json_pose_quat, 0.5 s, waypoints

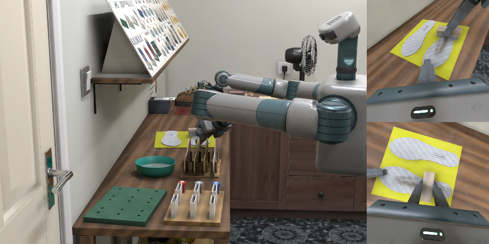R 715 -474 847, 39 18 -90, 45 -89 1, 33. L 659 -314 835, 64 -44 -63, -57 -82 0, 0. Base. Camera -58 1879 1446, 33 -92 -22, -94 -34 -1
{"right": {"position": [0.715, -0.474, 0.847], "rotation": [0.045, -0.949, -0.225, -0.216], "gripper": 0.033}, "left": {"position": [0.659, -0.314, 0.835], "rotation": [0.128, 0.860, -0.272, 0.412], "gripper": 0.000}, "base": [0.000, 0.000, 0.000]}

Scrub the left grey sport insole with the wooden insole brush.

{"right": {"position": [0.677, -0.365, 0.843], "rotation": [0.050, -0.949, -0.226, -0.212], "gripper": 0.000}, "left": {"position": [0.658, -0.313, 0.823], "rotation": [0.125, 0.865, -0.273, 0.402]}}
